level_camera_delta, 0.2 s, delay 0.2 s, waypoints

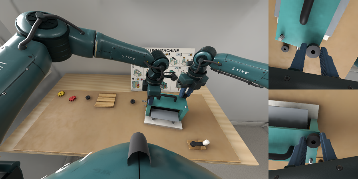R 262 386 349, -1 100 -1, 99 1 14, 28. L 78 385 313, -2 100 1, -5 1 -100, 28. Base. Camera 539, 0 71 71, 100 0 0

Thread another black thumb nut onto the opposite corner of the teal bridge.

R500502501500523500472 L500499500499523500473 B500500500
